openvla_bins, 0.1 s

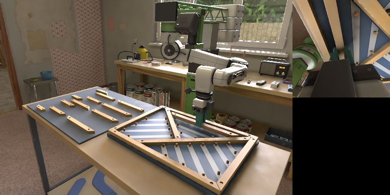R 248 117 906, -1 94 35, -67 25 -70, 21. Base. Camera 468, 0 -94 -35

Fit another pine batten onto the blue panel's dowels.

128 130 129 128 128 128 0 128 128 128
